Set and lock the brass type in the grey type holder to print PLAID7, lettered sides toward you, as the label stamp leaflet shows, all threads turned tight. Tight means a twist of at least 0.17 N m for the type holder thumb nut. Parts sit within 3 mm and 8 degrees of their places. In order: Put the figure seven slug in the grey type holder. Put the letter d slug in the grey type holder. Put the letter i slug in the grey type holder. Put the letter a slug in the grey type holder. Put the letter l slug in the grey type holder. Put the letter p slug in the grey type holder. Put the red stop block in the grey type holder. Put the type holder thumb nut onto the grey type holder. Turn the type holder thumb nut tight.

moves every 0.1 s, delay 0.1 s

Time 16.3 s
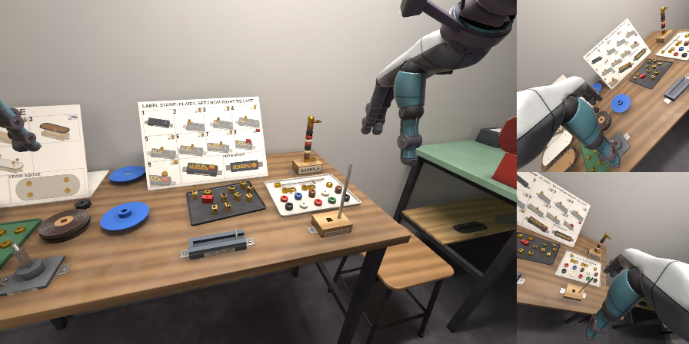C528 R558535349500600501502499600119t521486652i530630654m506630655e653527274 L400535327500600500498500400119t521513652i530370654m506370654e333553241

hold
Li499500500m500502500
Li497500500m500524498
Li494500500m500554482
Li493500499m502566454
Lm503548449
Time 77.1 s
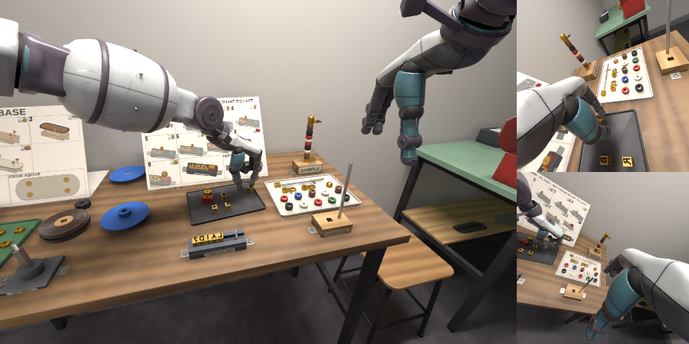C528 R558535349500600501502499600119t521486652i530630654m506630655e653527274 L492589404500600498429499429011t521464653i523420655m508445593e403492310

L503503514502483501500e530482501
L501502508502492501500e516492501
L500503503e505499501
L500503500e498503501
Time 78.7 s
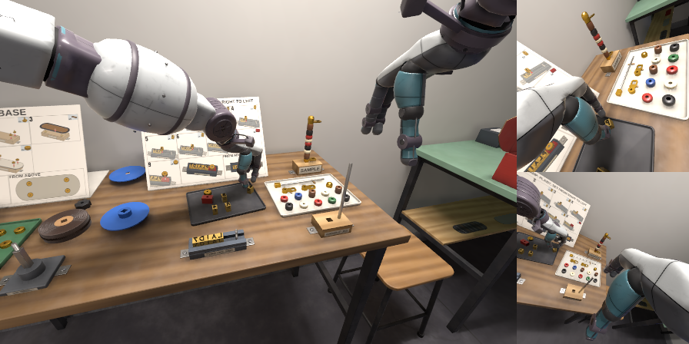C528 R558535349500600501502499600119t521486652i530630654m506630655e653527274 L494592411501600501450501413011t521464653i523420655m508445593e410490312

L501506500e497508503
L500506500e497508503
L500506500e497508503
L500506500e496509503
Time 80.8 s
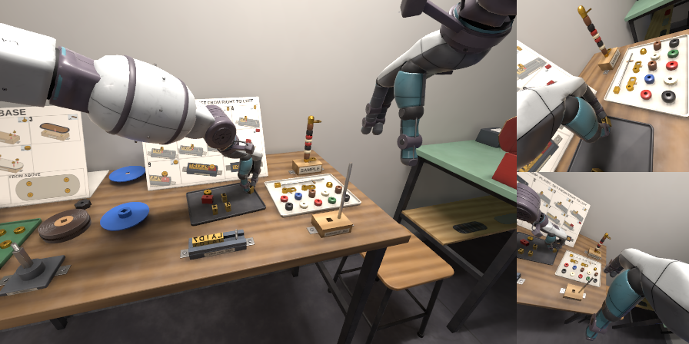C528 R558535349500600501502499600119t521486652i530630654m506630655e653527274 L494596411501600501450501413003t521460653i524426655m508446588e406496314

L497474489500495500500m500500496e480502492
L495471478500491500500e476498488
L493477462500485500500m500500496e470499484
L491487449500480501500e465507484
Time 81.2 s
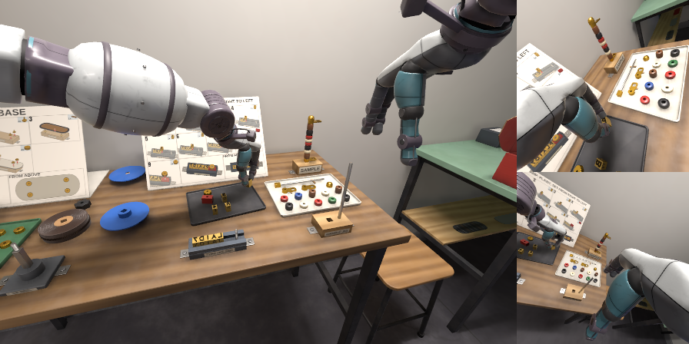C528 R558535349500600501502499600119t521486652i530630654m506630655e653527274 L492586405501600501458501409003t521460653i524426655m509446583e399497310

L489496440499476501500m500500497e462521487
L488498437499474500500m500499498e465528490
L486501435499474500500
L487500435499474501500
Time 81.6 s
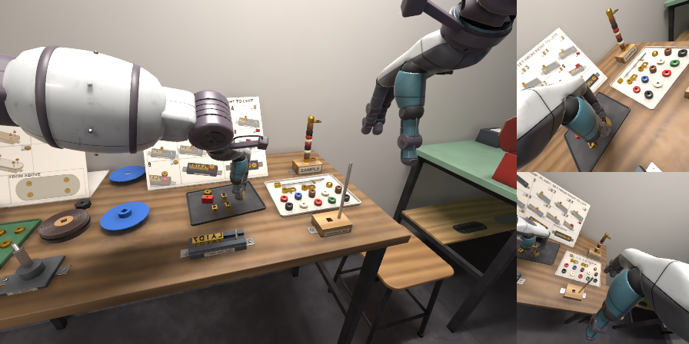C528 R558535349500600501502499600119t521486652i530630654m506630655e653527274 L488584380502600501492501400004t521460653i524426655m509445580e384504305

L489500440499476502500e495498496
L492502448499480502500e498505501
L494509463498486501500
L495514478498491501500
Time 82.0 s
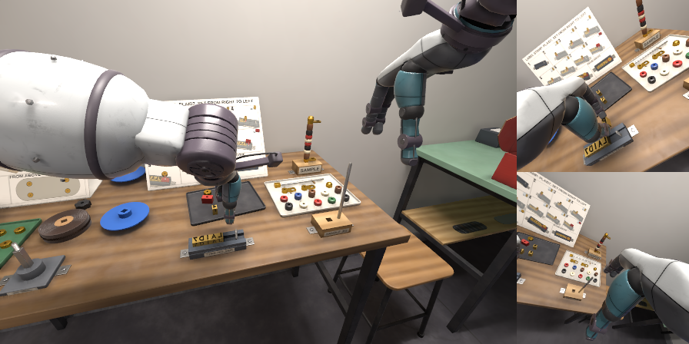C528 R558535349500600501502499600119t521486652i530630654m506630655e653527275 L484584357501600502522502403004t521460653i524426655m509445579e379505302

L497516490
L500513496498498501500
L501508499
L500504500
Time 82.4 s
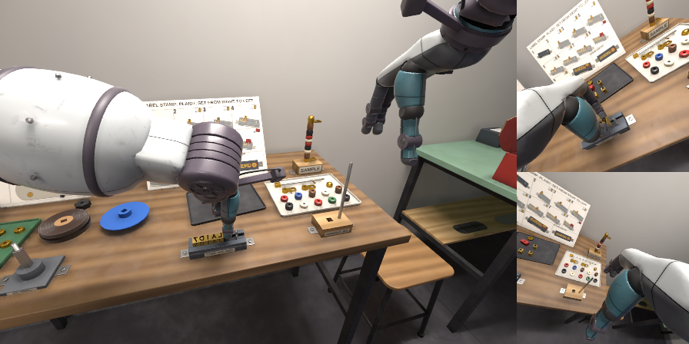C528 R558535349500600501502499600119t521486652i530630654m506630655e653527274 L483590353501600500528500404004t521460653i524426655m509445579e380508303

L500502500
hold
hold
hold
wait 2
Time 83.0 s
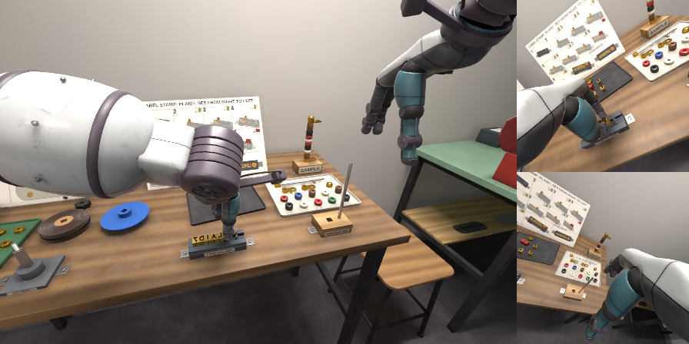C528 R558535349500600501502499600119t521486652i530630654m506630655e653527274 L483590353501600500528500404004t521460653i524426655m509445579e380509304

L499501500501498500500
L498502500501497500500
L498504499
L499505499
L498506499
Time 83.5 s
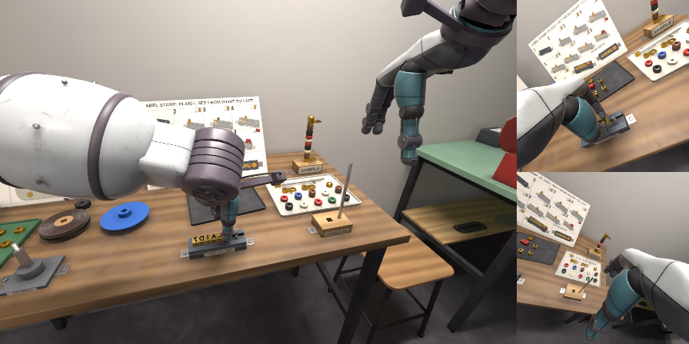C528 R558535349500600501502499600119t521486652i530630654m506630655e653527274 L482591353501600501531501405004t521460653i524426655m509445579e380509304

L498505500
L498504500
L499503500
hold
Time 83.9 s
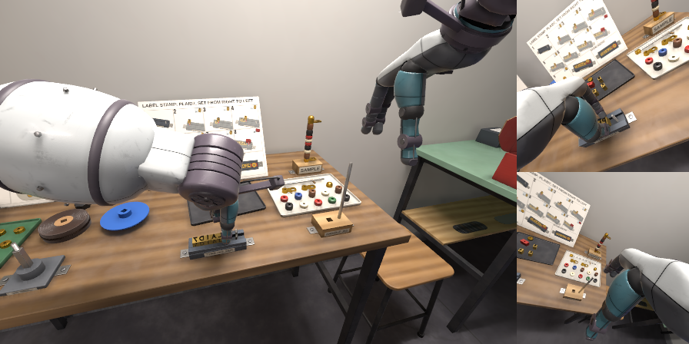C528 R558535349500600501502499600119t521486652i530630654m506630655e653527274 L482593353501600501531500405004t521460653i524426655m509445579e380510304

hold
Lt502491497i501509497m500499499
Lt501495499i501504499
Lt500501500i500499500m500501500
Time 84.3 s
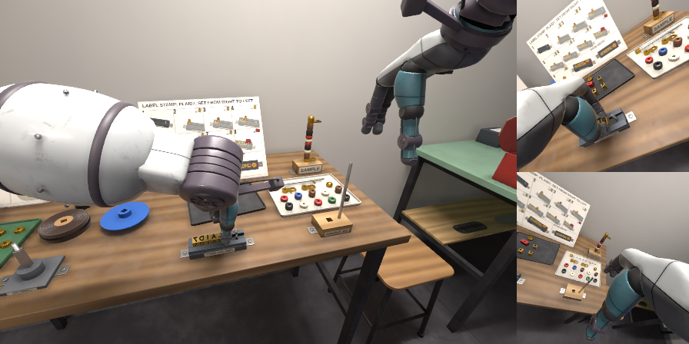C528 R558535349500600501502499600119t521486652i530630654m506630655e653527274 L481594353501600501531500405004t521460653i524426655m509444579e380511305

Lm500501501
hold
Lt500501500i500499500
Lt500501500i500498500
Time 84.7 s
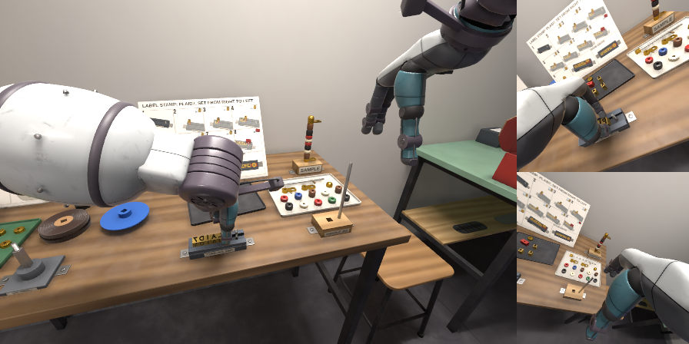C528 R558535349500600501502499600119t521486652i530630654m506630655e653527274 L481594353501600501531500405006t521462653i524425655m509445579e380511305

Lt500503500i499496500
Li499496500
Li499496500
Lt501500500i500498500m500500502
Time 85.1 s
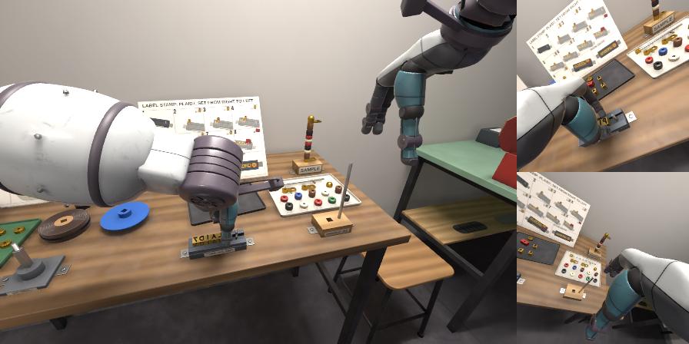C528 R558535349500600501502499600119t521486652i530630654m506630655e653527274 L481594353501600501531500405011t521464653i523421655m509445580e380511304

L500497500t500499500m500503505e501495499
L500491500t500499500i500501500m500501509e499492497
L499484502m500500506e497491495
L497481505500501500500m500500504e497492494
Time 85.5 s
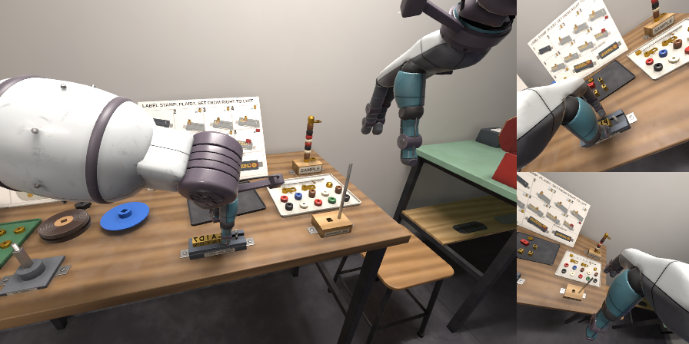C528 R558535349500600501502499600119t521486652i530630654m506630655e653527274 L481592353501600501531501405010t521464653i523420655m509447585e380509304

L492484517500504500500m500500503e491495491
L486490531500506500500e488502491
L480498544500509500500m500500503e485509491
L476501553500511500500m500499503e484511491
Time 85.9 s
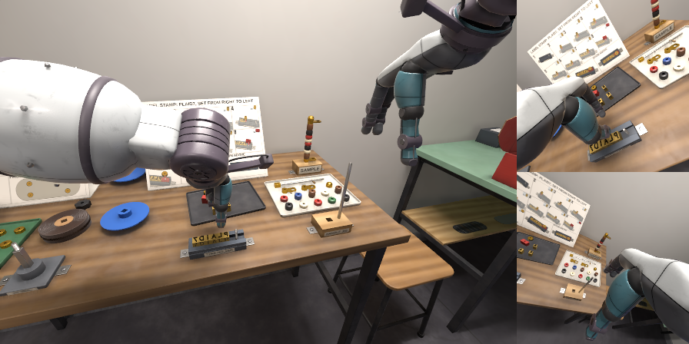C528 R558535349500600501502499600119t521486652i530630654m506630655e653527275 L477586362500600501525501403010t521464653i523421655m509447590e377508301

L473504557500512500500e486514493
L473506559500512499500e488514495
L475508554501511499500e493515499
L478510546501509499500e496514501
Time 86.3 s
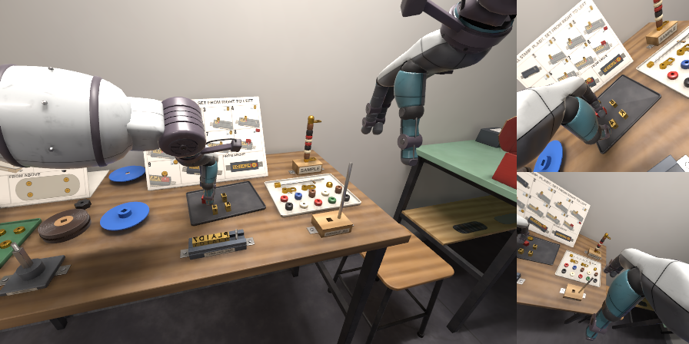C528 R558535349500600501502499600119t521486652i530630654m506630655e653527274 L467587385500600499508499400010t521464653i523421655m509446593e372512299

L485509533501506500500e499509502
L491507519501504500500
L497504508
L499503502
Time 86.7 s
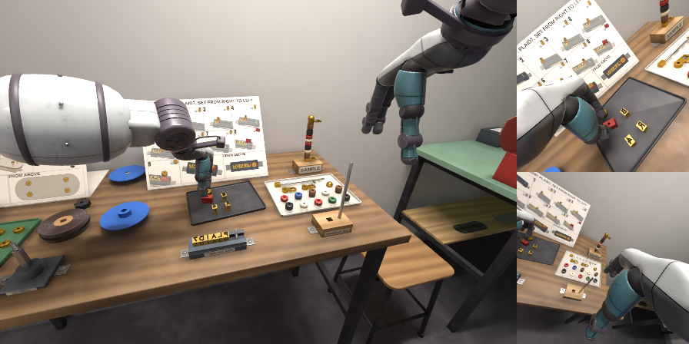C528 R558535349500600501502499600119t521486652i530630654m506630655e653527274 L461590397500600499500499400010t521463653i523421655m509446593e371515299

L500502500
hold
hold
hold
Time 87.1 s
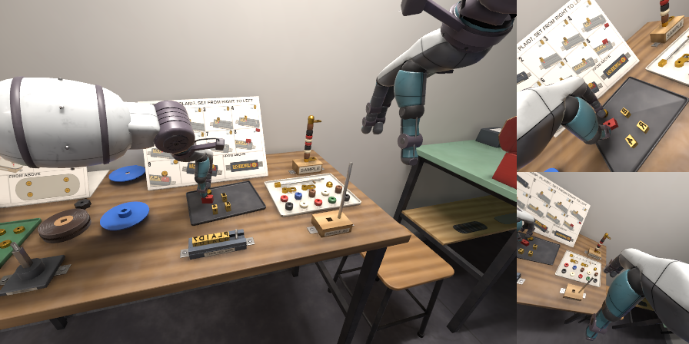C528 R558535349500600501502499600119t521486652i530630654m506630655e653527274 L461591397500600500500500400010t521463653i523421655m509446593e371516299

hold
L500501500
L500503501
L501505501
L501506500
L500506500
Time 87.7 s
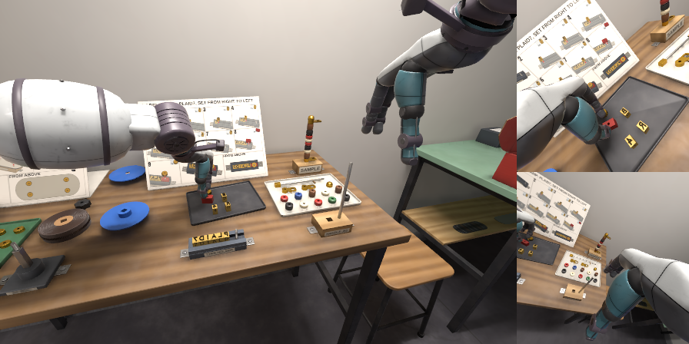C528 R558535349500600501502499600119t521486652i530630654m506630655e653527274 L461592397500600500500500400010t521463653i523421655m509446593e371517300

L500506500
L500506500
L500507500
L500506500
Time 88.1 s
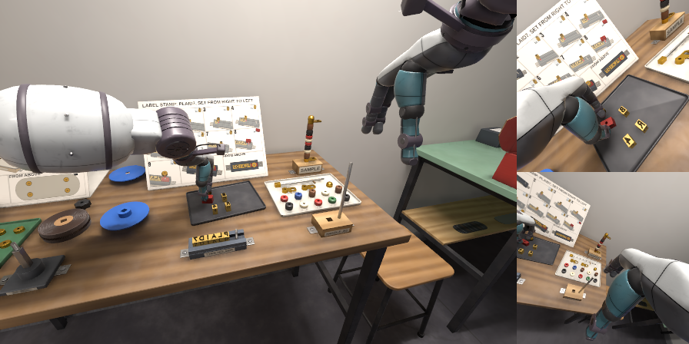C528 R558535349500600501502499600119t521486652i530630654m506630655e653527274 L461595397500600500500500400010t521463653i523421655m509446593e371518300

L500506500
L500504500
L500503500
hold
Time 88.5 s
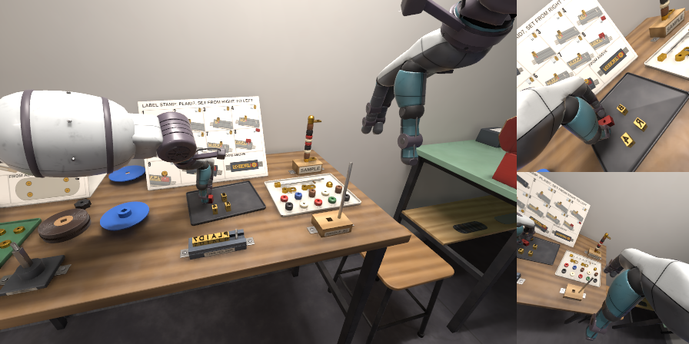C528 R558535349500600501502499600119t521486652i530630654m506630655e653527274 L461597397500600500500500400010t521463653i523421655m509446593e371520300

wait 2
Lt500497500i500503500
Lt500495500i501506500
Lt500495500
Lt500495500i501506500
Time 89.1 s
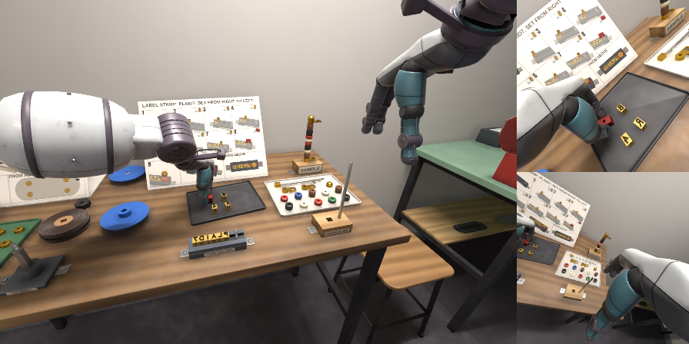C528 R558535349500600501502499600119t521486652i530630654m506630655e653527274 L461597397500600500500500400007t521461653i523423655m509446593e371520301

Lt500497499i500503499
Lt501494498i501506498m500500498
Lt501490497i501509497m500501496
hold
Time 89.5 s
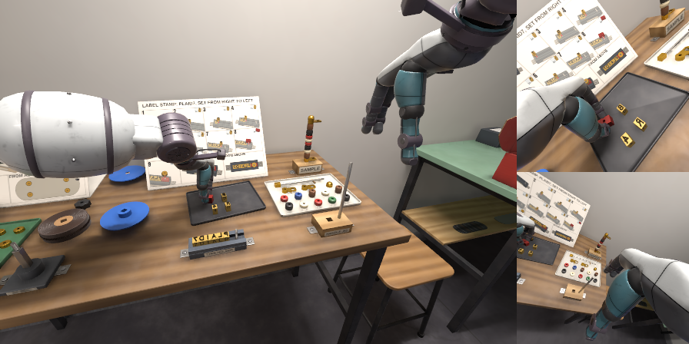C528 R558535349500600501502499600119t521486652i530630654m506630655e653527274 L461597397500600500500500400004t521460653i524425655m509446592e371520300

L500497500t501490497i502510497m500500496
L500489499m500500496e500492498
L502479497501499500500m500500496e501486497
L506470491501498500500i501510497m500500496
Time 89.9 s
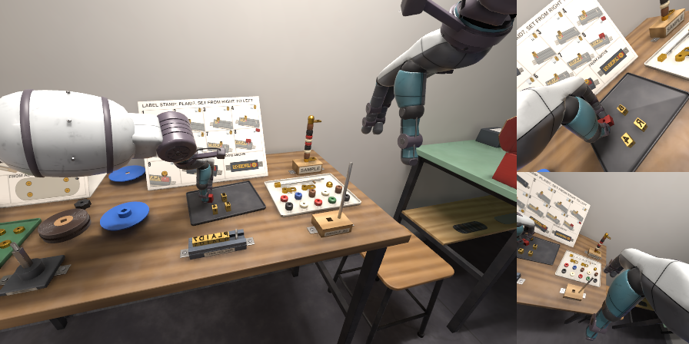C528 R558535349500600501502499600119t521486652i530630654m506630655e653527274 L461596397500600500500500400003t521459653i524426655m509446587e371519300

L512471480500496500500
L520477469499494500500m500500496
L526488458499492500500e507485501
L530496451499491501500m500499497e511484504
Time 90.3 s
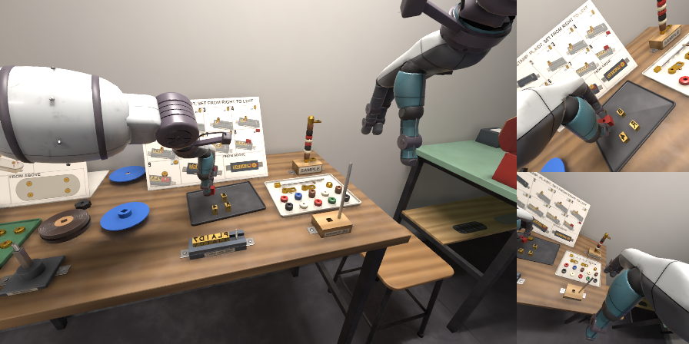C528 R558535349500600501502499600119t521486652i530630654m506630655e653527274 L466585390501600501506501400003t521459653i524426655m509446583e372513299

L532500448500490501500e515487508
L533503447499490501500e519490512
L531503450499491500500m500499499e523489513
L526503458499492500500e522489512
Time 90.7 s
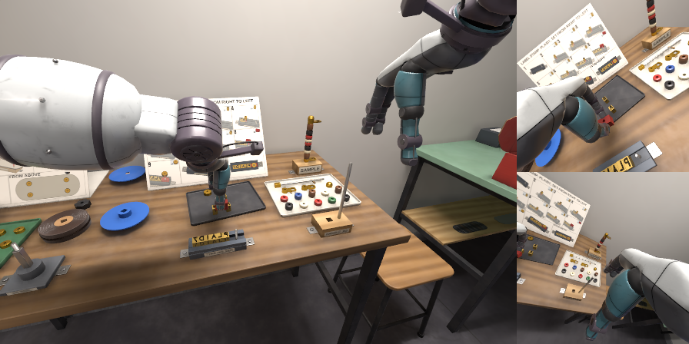C528 R558535349500600501502499600119t521486652i530630654m506630655e653527274 L479584369501600501519501402003t521459653i524426655m509445580e377508301

L520502468499494500500e519491510
L512502480
L506502490498498501500
L501503497
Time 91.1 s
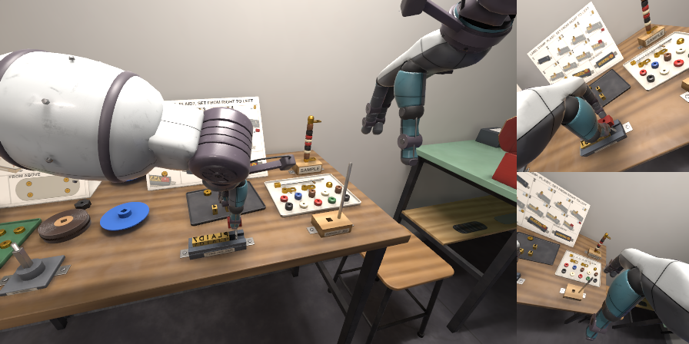C528 R558535349500600501502499600119t521486652i530630654m506630655e653527274 L487585356501600501527501404004t521459653i524426655m509444579e384505305

L501503500499500500500
hold
L500501500
hold
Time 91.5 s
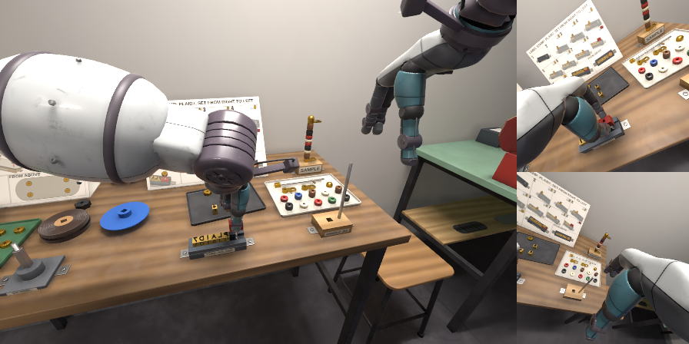C528 R558535349500600501502499600119t521486652i530630654m506630655e653527274 L488586355501600500528500404004t521459653i524426655m509444579e385505306

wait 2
L500500499501499501500
L501501498504497501500
L501502497506496502500
L501503498
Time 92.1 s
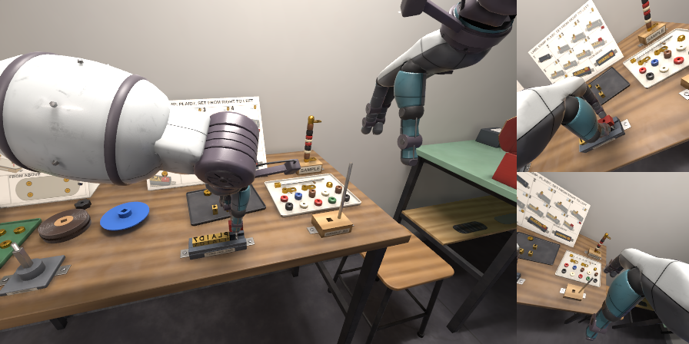C528 R558535349500600501502499600119t521486652i530630654m506630655e653527274 L488586354500600502530502405004t521459653i524426655m509444579e386505306

L501504499502499501500
L500506500
L500506500
L500506500
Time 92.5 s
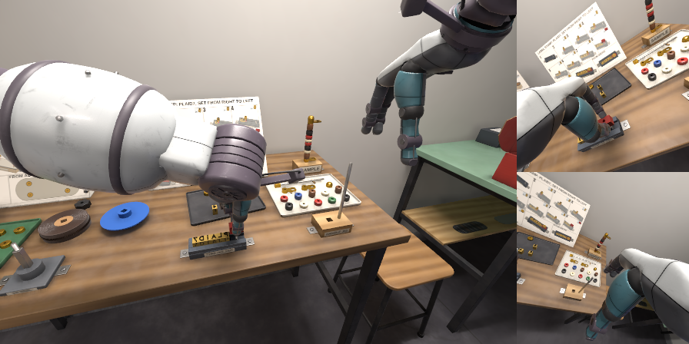C528 R558535349500600501502499600119t521486652i530630654m506630655e653527274 L488588354498600506532506405004t521459653i524426655m509444579e388505308

L500506500
L500506500
L500506500
L500506500
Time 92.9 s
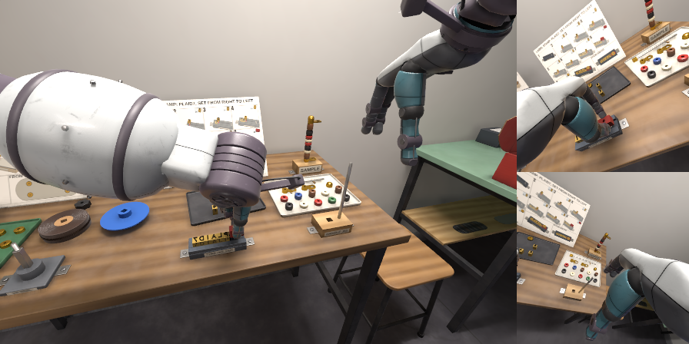C528 R558535349500600501502499600119t521486652i530630654m506630655e653527274 L488590354498600506532506405004t521459653i524426655m509444579e388507308

L500506500e501500501
L500506500t502491498
L500505500
L500504500
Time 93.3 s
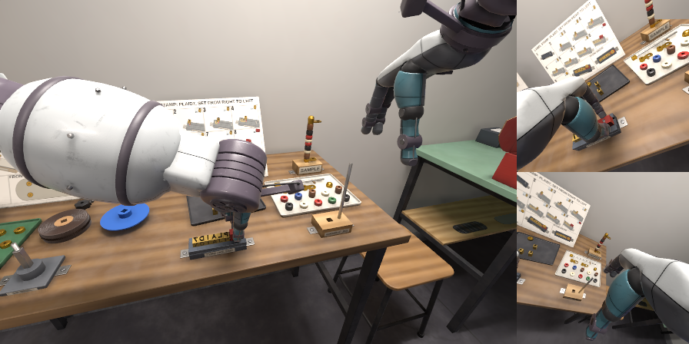C528 R558535349500600501502499600119t521486652i530630654m506630655e653527274 L488593354498600506532506406004t521459653i524426655m509444579e388507309

hold
L500500500
hold
hold
hold
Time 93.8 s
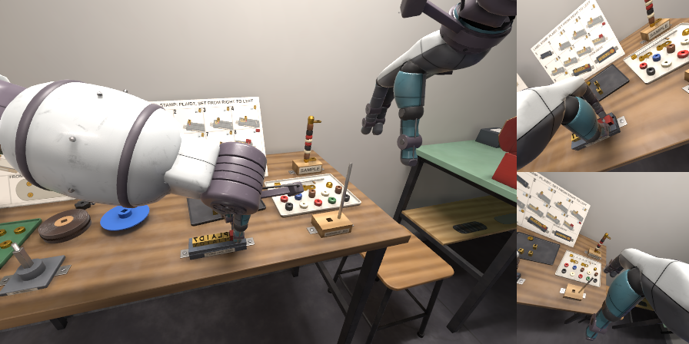C528 R558535349500600501502499600119t521486652i530630654m506630655e653527274 L488594354498600506532506405004t521459653i524426655m509444579e388508309

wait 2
Lt502493498i501507498
Lt500498500i500502500
Lt500501500i500499500
hold
Lt500501500
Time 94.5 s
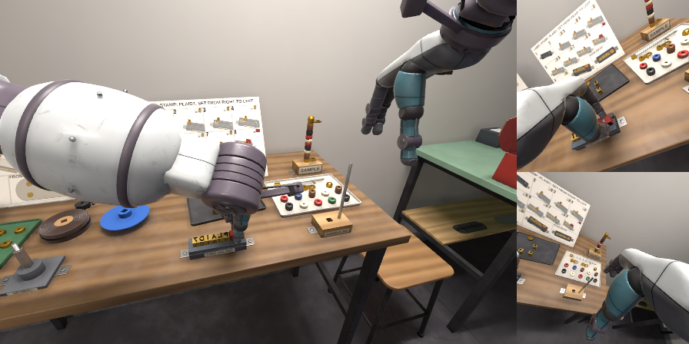C528 R558535349500600501502499600119t521486652i530630654m506630655e653527274 L488594354498600506532506405005t521459653i524425656m509444579e388508309

Lt500501500i500499500
Lt500503500i499497500
Lt500504500i499496500
Lt500502500m500500502
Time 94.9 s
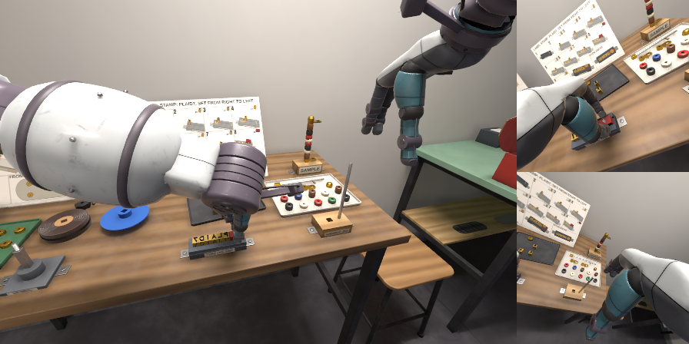C528 R558535349500600501502499600119t521486652i530630654m506630655e653527274 L488594354498600506532506405008t521462653i524423655m509444579e388508309

Lm500499505
L500499500t501499500m500501505
L500497500m500501509
L500493500
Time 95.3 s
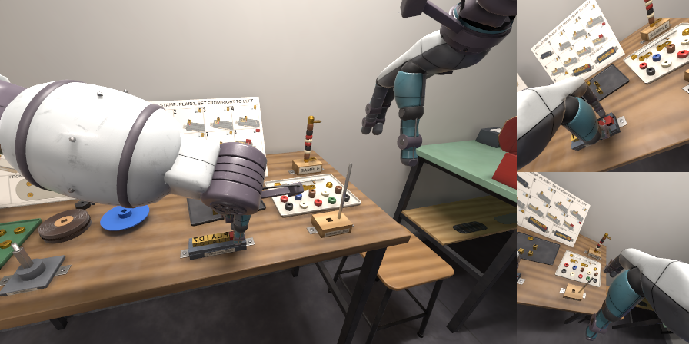C528 R558535349500600501502499600119t521486652i530630654m506630655e653527274 L488594354498600506532506405012t521464653i523420655m509444583e388508309

L500489500m500499504
L499487500i500501500m500500503
L499488500
L500491500
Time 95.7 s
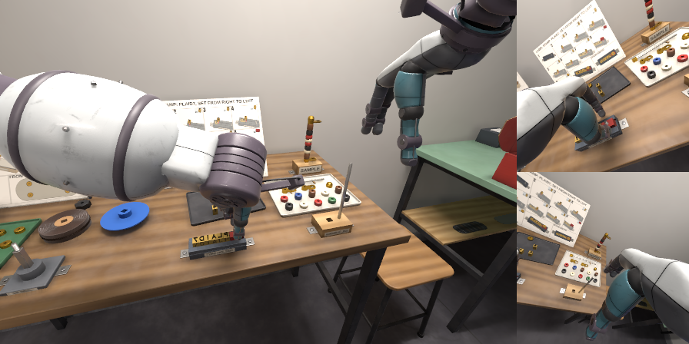C528 R558535349500600501502499600119t521486652i530630654m506630655e653527274 L488590354498600506532506405011t521463653i523420655m509445590e388506308

Lm500500502
hold
hold
Li500499500
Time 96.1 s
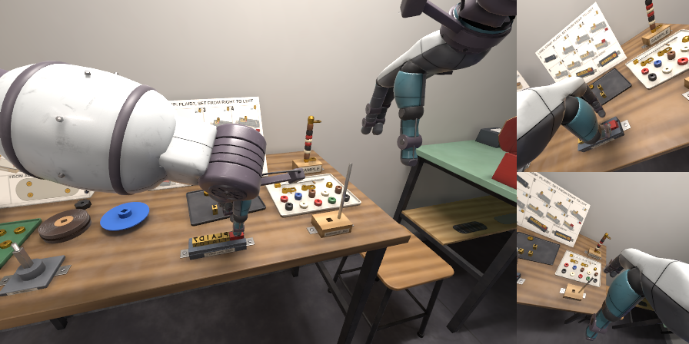C528 R558535349500600501502499600119t521486652i530630654m506630655e653527274 L488587354498600506532506406010t521463653i523421655m509445593e387505308

Lt499506501i499491501
Lt499522503i498474502
Lt500539501i499464500
Lt501541497i500465497
Lt501530495i500474495
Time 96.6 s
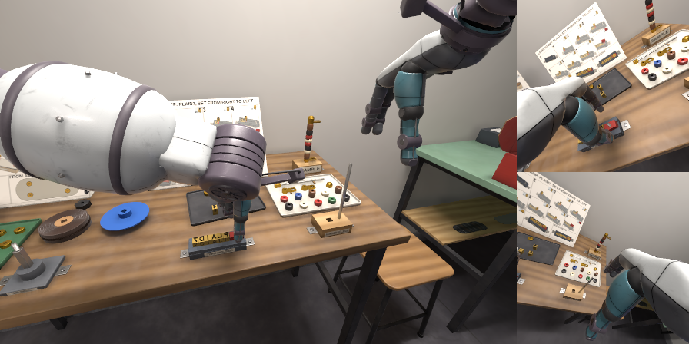C528 R558535349500600501502499600119t521486652i530630654m506630655e653527274 L488587354498600506532506405043t521484656i521396657m509445593e387506308

Lt500515497i500486497
hold
hold
hold
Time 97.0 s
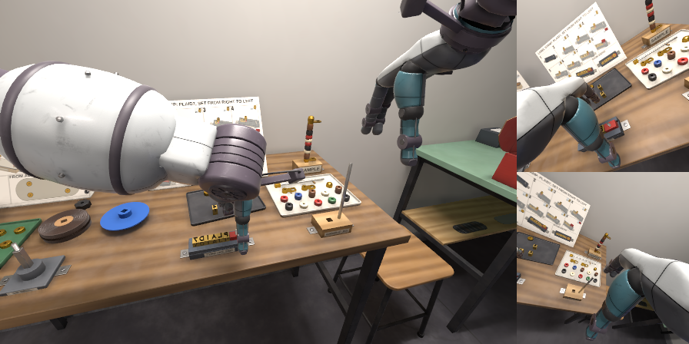C528 R558535349500600501502499600119t521486652i530630654m506630655e653527274 L488587354498600506532506405086t521514652i522370653m509445593e387506308

L499499502500501500500t500494502i500502501
L497497505500503500500t500491501i500505501
L492496514500509500500t500488501i500508502e484501490
L488496523500516500500t500489500i500509501e474504484
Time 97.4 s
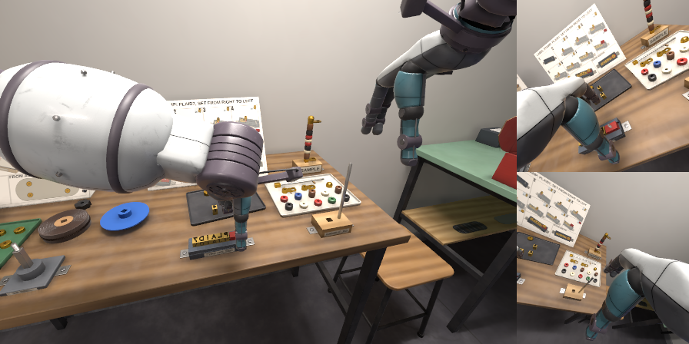C528 R558535349500600501502499600119t521486652i530630654m506630655e653527274 L487587356498600506529506405075t521506653i522377655m509445593e386506307

L481498533499523499500t500489500i500507499e465511478
L477500541499528499500t500489500i500504498e461515475
L475501546500532499500t500490499e464518476
L475501546500532499500t501490494i500503499e470519480
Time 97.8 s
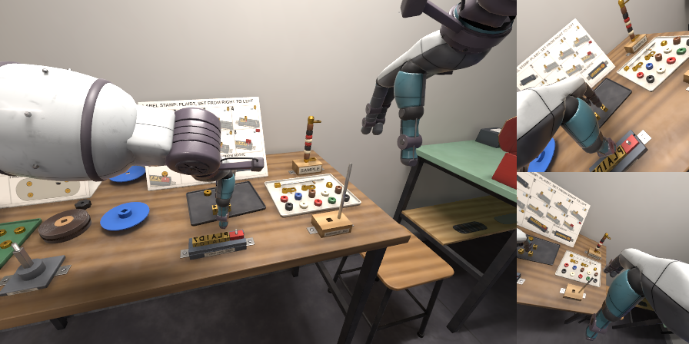C528 R558535349500600501502499600119t521486652i530630654m506630655e653527274 L480586370499600505495505400056t521492653i522388655m509445593e375509300

L476500544500530498500t502489486i500507500e480511485
L478500541500528498500t502490483i499510496e488504490
L480500538501526498500t501494487i500511490e493508496
L481500536501524499500t501494492i502510485e497514502
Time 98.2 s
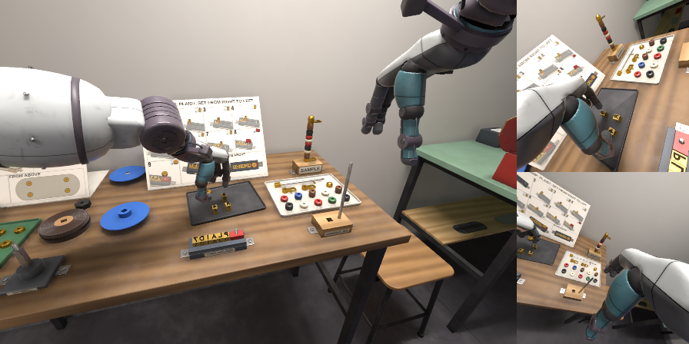C528 R558535349500600501502499600119t521486652i530630654m506630655e653527274 L470586387501600504455504411036t524478638i521398652m509445593e367512294

L481500535500523499500t500493497i503509485e500522507
Re500499500 L482503536500524499500t500491499i502508491e502538512
L481509536500524499500t500495500i502509496e506547516
L484517530500520499500t500495500i501509499e509539515
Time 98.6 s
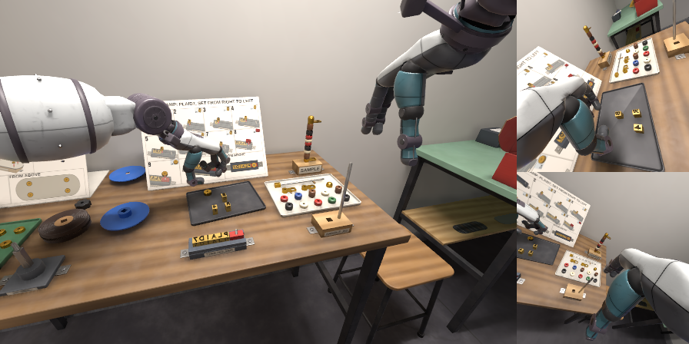C528 R558535349500600501502499600119t521486652i530630654m506630655e653527274 L463586401503600504428505431022t524470634i525410636m509445593e367522297

L489523521501514499500i501506500e510526513
L495524510501508500500t500499500i500504500
L498520504
L500512501t500499500
